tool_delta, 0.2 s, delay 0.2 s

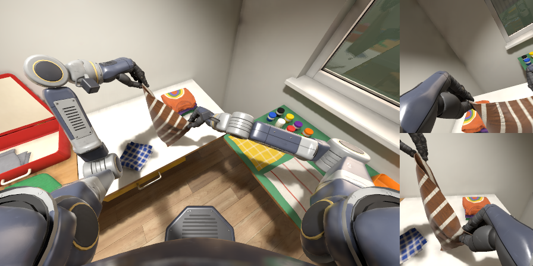R -42 442 358, -64 77 2, -16 -15 98, 0, tips 16 42 125, 22 51 126, 5 46 125, -12 47 122, -28 49 109. L -204 295 425, 35 88 32, -53 47 -70, 0, tips 15 -42 124, 22 -51 126, 6 -47 126, -12 -47 122, -27 -49 110. Base. Head 0 54. Camera 1430, 0 81 58, 100 0 0

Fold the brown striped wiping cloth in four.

R500489470490482501500t504537478i497478489m501490494r500500500l500500500 L505511501500499497500t505463478i497522489m499511493r500500500 B500500500 E501500
